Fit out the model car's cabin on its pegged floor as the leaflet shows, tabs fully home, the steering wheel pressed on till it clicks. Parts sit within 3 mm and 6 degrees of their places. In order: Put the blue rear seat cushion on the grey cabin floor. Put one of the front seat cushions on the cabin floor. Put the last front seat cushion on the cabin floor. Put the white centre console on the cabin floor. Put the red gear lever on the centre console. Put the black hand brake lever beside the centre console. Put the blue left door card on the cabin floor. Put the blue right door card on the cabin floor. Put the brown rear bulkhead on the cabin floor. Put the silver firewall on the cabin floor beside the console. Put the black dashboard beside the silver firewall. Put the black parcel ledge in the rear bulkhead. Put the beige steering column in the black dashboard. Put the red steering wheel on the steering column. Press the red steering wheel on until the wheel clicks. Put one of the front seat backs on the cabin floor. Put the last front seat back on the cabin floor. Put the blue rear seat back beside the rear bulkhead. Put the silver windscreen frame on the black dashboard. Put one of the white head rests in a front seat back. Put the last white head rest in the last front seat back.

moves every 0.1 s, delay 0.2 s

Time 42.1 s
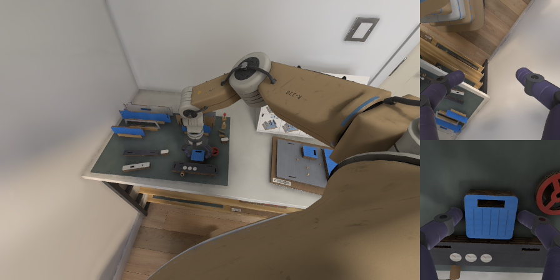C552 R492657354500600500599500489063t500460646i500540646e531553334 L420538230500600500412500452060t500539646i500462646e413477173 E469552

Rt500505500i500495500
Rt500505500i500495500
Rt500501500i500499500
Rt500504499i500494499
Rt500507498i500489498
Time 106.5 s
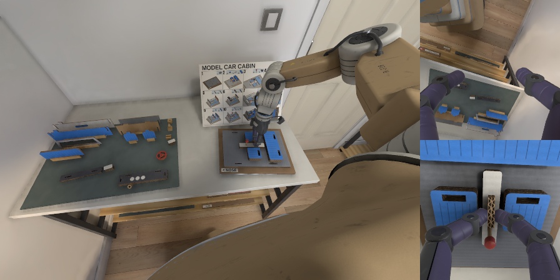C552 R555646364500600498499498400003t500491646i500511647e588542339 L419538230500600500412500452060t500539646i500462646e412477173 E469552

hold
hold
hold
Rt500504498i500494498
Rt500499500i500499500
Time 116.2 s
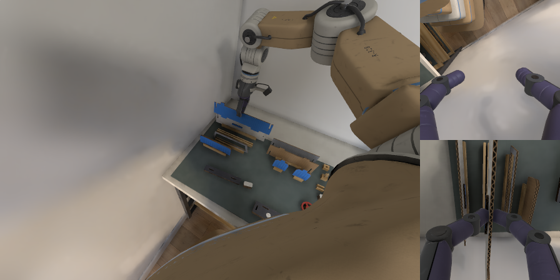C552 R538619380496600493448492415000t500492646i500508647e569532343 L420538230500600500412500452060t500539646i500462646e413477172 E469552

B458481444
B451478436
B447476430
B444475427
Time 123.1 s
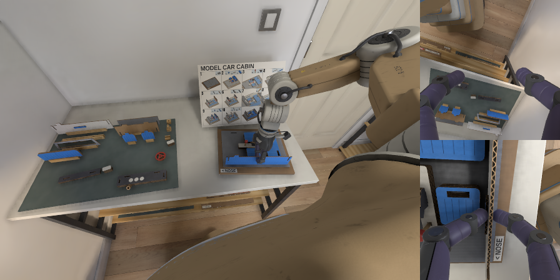C552 R553643342500600495500495400006t500489646i500511647e595542336 L419538230500600500412500452060t500539646i500462646e412477173 E469552

hold
R500493499
R500485498
R500477498
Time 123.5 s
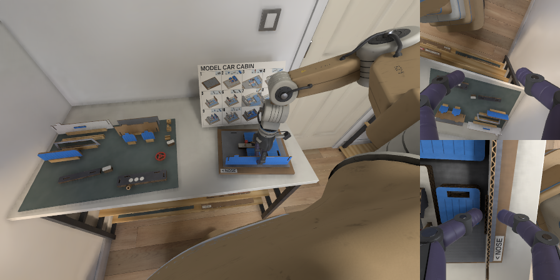C552 R553643342500600495500495400017t500483646i500516647e595542336 L419538230500600500412500452060t500539646i500462646e412477173 E469552

R500473499
R500475499
R500482499
R500490499
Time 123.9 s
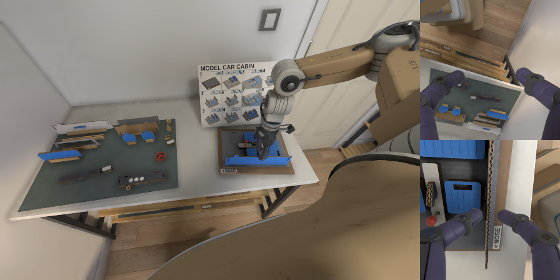C552 R553633342500600495499495400017t500483646i500516647e598538335 L419538230500600500412500452060t500539646i500462646e412477173 E469552

hold
hold
hold
hold
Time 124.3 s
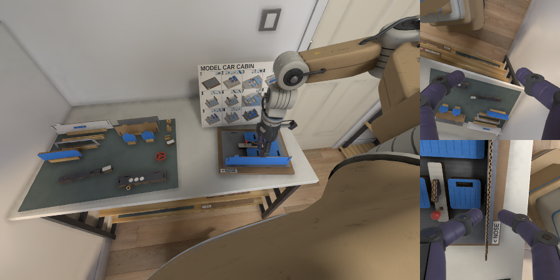C552 R553630342500600495500495400017t500483646i500516647e599536334 L419538230500600500412500452060t500539646i500462646e412477173 E469552

hold
hold
hold
hold
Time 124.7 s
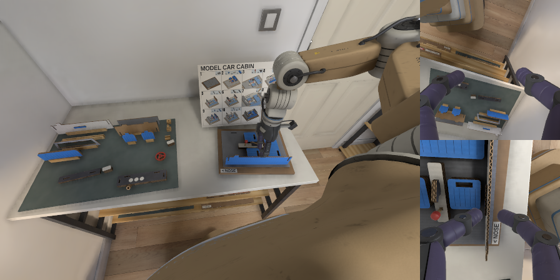C552 R553630342500600495500495400017t500483646i500516647e599536334 L419538230500600500412500452060t500539646i500462646e412477173 E469552

B501501502
B506502508
B512504515
B517507523
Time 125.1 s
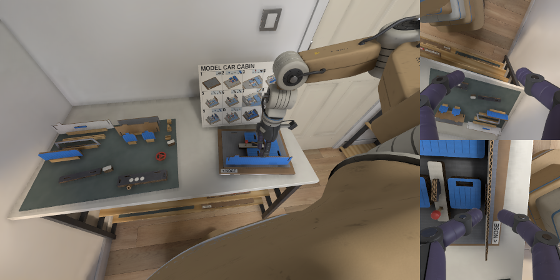C552 R553630342500600495500495400017t500483646i500516647e599536334 L419538230500600500412500452060t500539646i500462646e412477173 E469552

B523510532
B528513539
B533515546
B537516551
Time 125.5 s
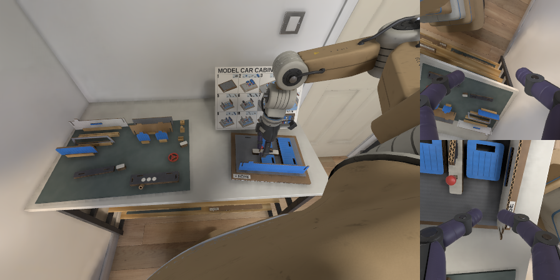C552 R553630342500600495500495400017t500483646i500516647e601536332 L419538230500600500412500452060t500539646i500462646e412477174 E469552

B541518557
R500498499 B543520560
B545521563
B546522564
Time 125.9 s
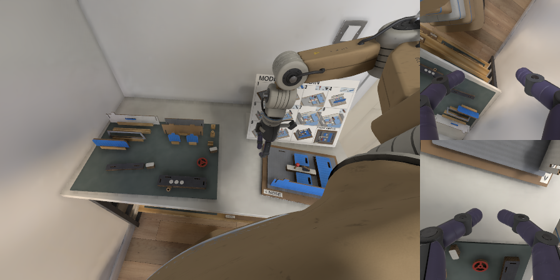C552 R553630342500600495500495400017t500483646i500516647e603536330 L419538230500600500412500452060t500539646i500462646e412477174 E469552

B547522565
B547522566
B545521563
B544520561
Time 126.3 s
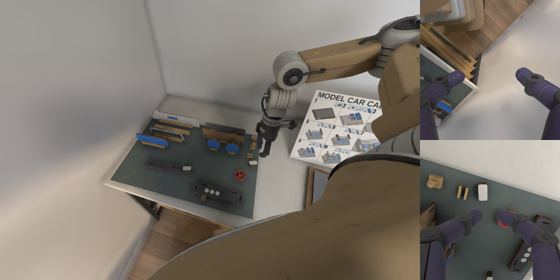C552 R553630341500600495500495400017t500483646i500516647e603536330 L419538230500600500412500452060t500539646i500462646e413477173 E469552

B541519557
B537517552
B534515548
B530513541
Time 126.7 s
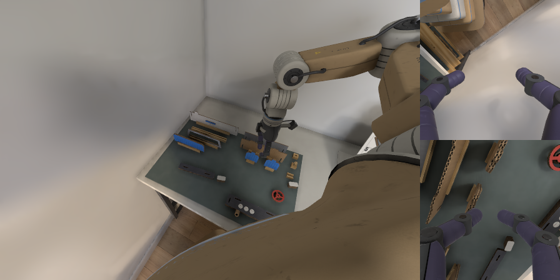C552 R554630341500600495500495400017t500483646i500516647e603536330 L420538230500600500412500452060t500539646i500462646e413477173 E469552

R501499499500500500500 B525511534
B519508526
B513505518
B507503510
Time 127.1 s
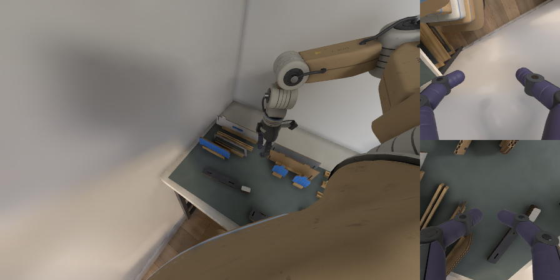C552 R554630341501600494500494400017t500483646i500516647e601536332 L420538230500600500412500452060t500539646i500462646e413477172 E469552

hold
hold
R500499499
hold
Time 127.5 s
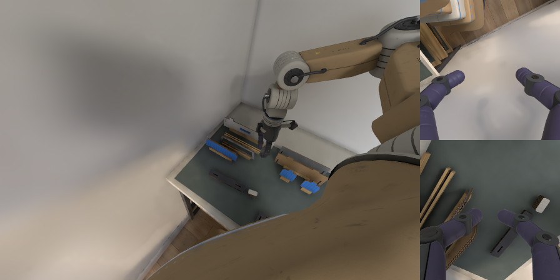C552 R554630341501600495500495400017t500483646i500516647e599536334 L420538230500600500412500452060t500539646i500462646e412477172 E469552

hold
hold
hold
hold
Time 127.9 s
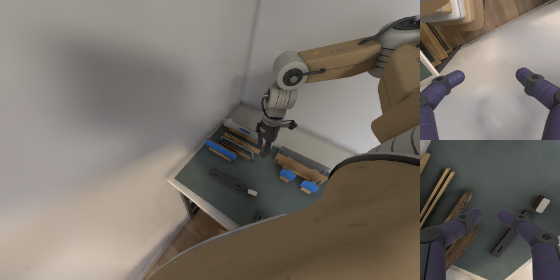C552 R553630341501600495500495400017t500483646i500516647e599536334 L419538230500600500412500452060t500539646i500462646e412477173 E469552

R499499508500504500500t500499500i500502500
R498500520500508500500
R496501533500514500500
R495502544500519501500t500499500
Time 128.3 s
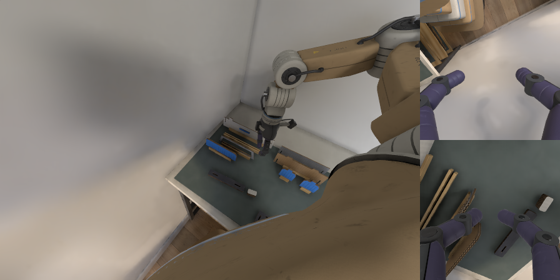C552 R553630344500600494496494400018t500482646i500517647e598536335 L419538230500600500412500452060t500539646i500462646e412477173 E469552

R495502550500522501500
R495502553500523501500
R495502550501521500500
R495503545501519500500
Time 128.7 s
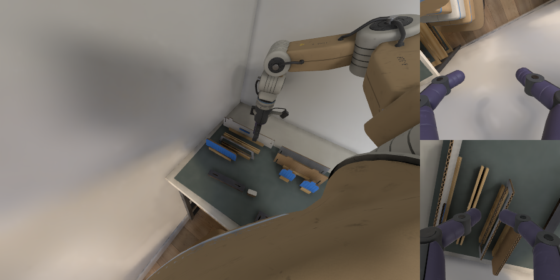C552 R551632364498600493467493406020t500481646i500518647e591537338 L419538230500600500412500452060t500539646i500462646e412477173 E469552

R496508533501514500500
R498513523501510500500
R499513512
R500510503501502500500
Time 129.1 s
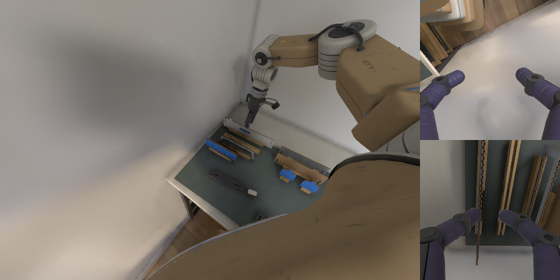C552 R550635382496600493445492417020t500481646i500518647e576541342 L419538230500600500412500452060t500539646i500462646e412477173 E469552

R500505499
hold
hold
hold
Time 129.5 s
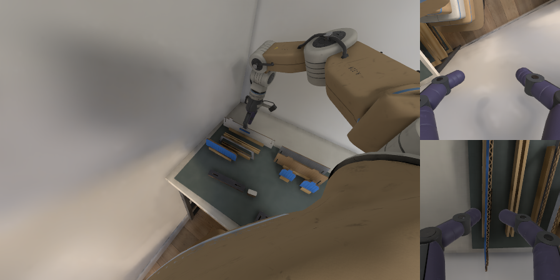C552 R549639384495600494442492419020t500481646i500518647e571545343 L420538230500600500412500452060t500539646i500462646e412477173 E469552

R501506499
R501514499
R500516499
R500511498
R500506498
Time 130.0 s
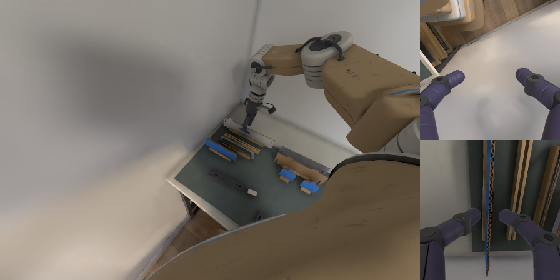C552 R550643384495600494442492419020t500481646i500518647e570547343 L419538230500600500412500452060t500539646i500462646e412477173 E469552

hold
hold
hold
Rt500505500i500494500
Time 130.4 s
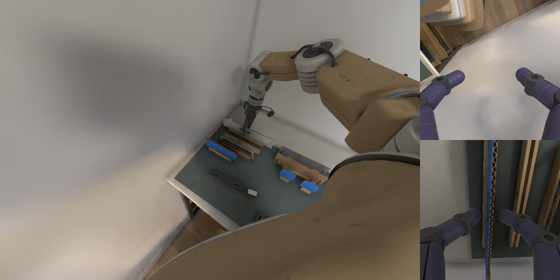C552 R550646384495600494442492419020t500481646i500518647e569550342 L420538230500600500412500452060t500539646i500462646e412477173 E469552

hold
Rt500505500
Rt500505500i500494500
Rt500505500i500494500
Rt500505500i500494500
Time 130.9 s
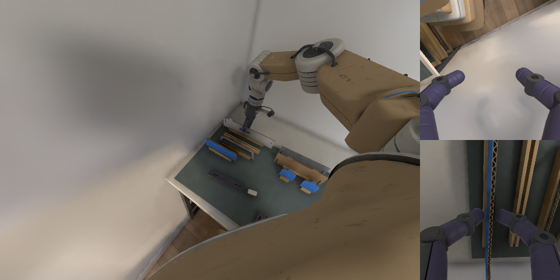C552 R550646384495600494442492419011t500486646i500513647e569550342 L419538230500600500412500452060t500539646i500462646e412477173 E469552

Rt500505500i500494500
Rt500501500i500497499
Rt500504498i500492496
Rt500506496i500489494
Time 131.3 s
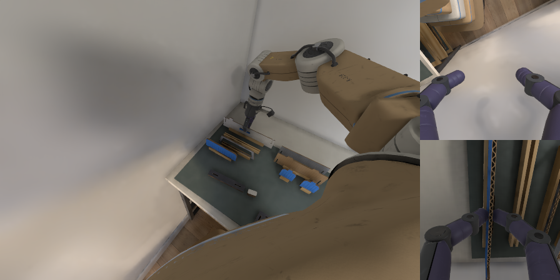C552 R550646384495600494442492419001t500491646i500509648e569549342 L419538230500600500412500452060t500539646i500462646e412477173 E469552

R500492498
R500481498t500508497i500490496
R501469499
R500458499
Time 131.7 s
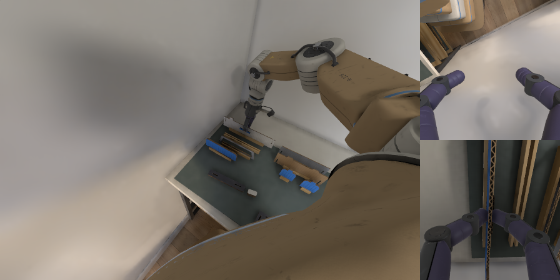C552 R550645384495600494442492419000t500491646i500507646e569549342 L419538230500600500412500452060t500539646i500462646e412477173 E469552

R500453498e507469500
R500458497e504473499
R500467498
R500478498
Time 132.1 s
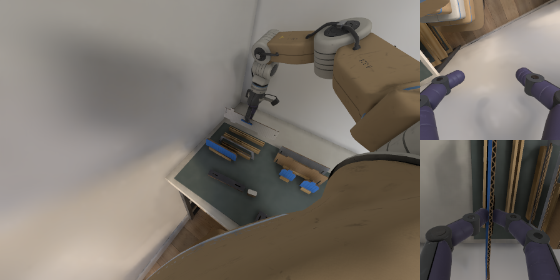C552 R550630384495600495442493419000t500492646i500508647e574538342 L420538230500600500412500452060t500539646i500462646e412477173 E469552

R500486498
hold
hold
hold
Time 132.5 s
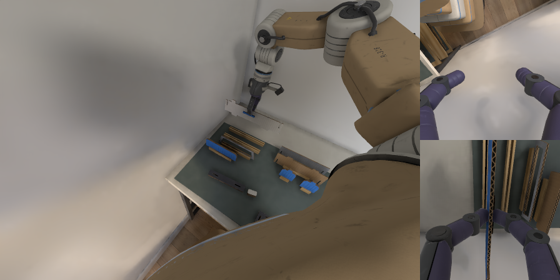C552 R550619384495600494442493419000t500492646i500508647e576532342 L419538230500600500412500452060t500539646i500462646e412477173 E469552

R500498499
B499500500
R500498498 B491499496
B476498488
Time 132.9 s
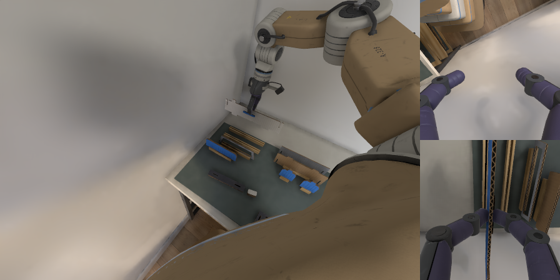C552 R550619384495600494442492419000t500492646i500508647e575532342 L419538230500600500412500452060t500539646i500462646e412477173 E469552

B462497482
B454497479
B454497479
B464497483
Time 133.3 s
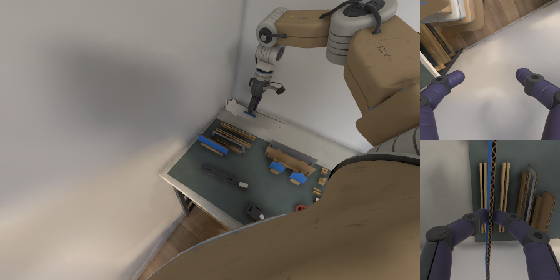C552 R551619383495600494442492419000t500492646i500508647e575532343 L420538229500600500412500452060t500539646i500462646e412478172 E469552

B480498490
B491498493
B488496487
B479492476
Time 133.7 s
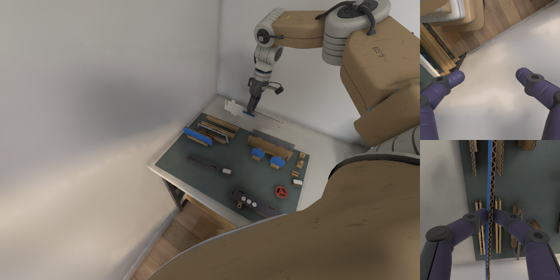C552 R549619385495600494442492419000t500492646i500508647e573532344 L419538231500600500412500452060t500539646i500462646e410477175 E469552

B470487464
B461483454
B452481445
B445479437
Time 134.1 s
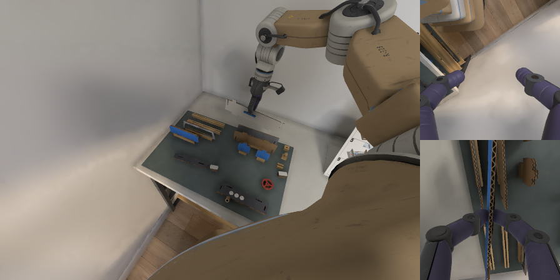C552 R551619383495600494442493419000t500492646i500508647e574532344 L420538229500600500412500452060t500539646i500462646e412478171 E469552

B442478433
B439477430
B439477430
B441477432
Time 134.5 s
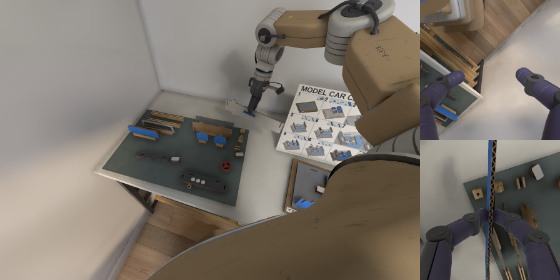C552 R550619384495600494442492419000t500492646i500508647e570532345 L420538230500600500412500452060t500539646i500462646e411477171 E469552

B446479438
B451481444
B458484452
B467487463
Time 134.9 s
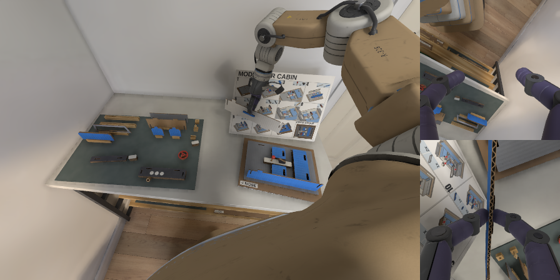C552 R549619384495600494442492419000t500492646i500508647e570532345 L419538230500600500412500452060t500539646i500462646e410477172 E469552

B478491475
B489495486
hold
hold
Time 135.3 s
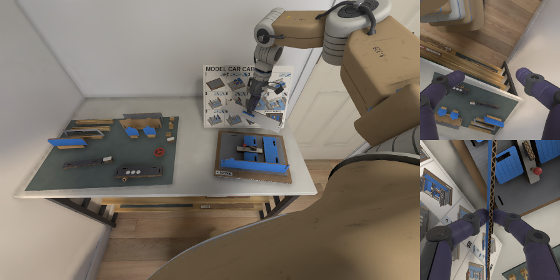C552 R549619384495600494442492419000t500492646i500508647e572532344 L419538230500600500412500452060t500539646i500462646e410477174 E469552

hold
hold
R502498497500500500500
R501498498
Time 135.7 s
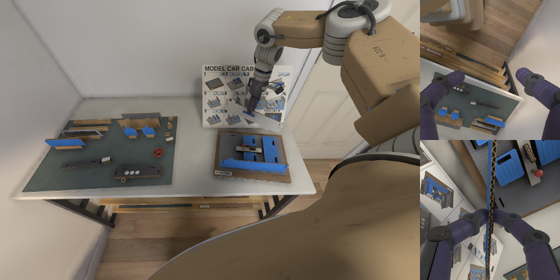C552 R550619384495600494442492419000t500492646i500508647e575532342 L419538230500600500412500452060t500539646i500462646e412477173 E469552

hold
hold
hold
R500499498500499500500
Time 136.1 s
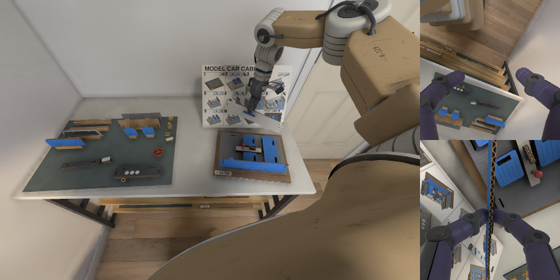C552 R550619384495600494442492419000t500492646i500508647e575532342 L419538230500600500412500452060t500539646i500462646e412477173 E469552

R502502496501493500500
R504506494501485500500
R506511491501476500500
R507515490502471500500
